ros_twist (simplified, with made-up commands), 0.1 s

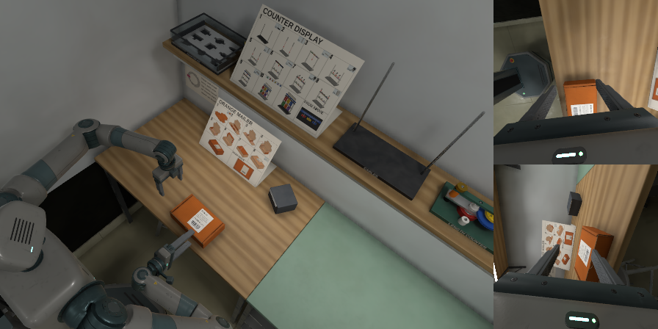R 489 -131 953, 96 2 -27, -27 -1 -96, 80. L 596 90 1015, 1 0 -100, 100 2 1, 100. Base. Camera 143 -548 2308, 49 29 -82, 64 -76 11

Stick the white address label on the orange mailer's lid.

right_twist: {linear: {x: 0.005, y: 0.007, z: -0.001}, angular: {x: 0.00, y: 0.00, z: 0.00}}
right_gripper: {position: 0.080}
left_twist: {linear: {x: 0.008, y: 0.007, z: 0.005}, angular: {x: 0.00, y: 0.00, z: 0.00}}
left_gripper: {position: 0.100}
cmd_vel: {linear: {x: 0.000, y: 0.000}, angular: {z: 0.00}}
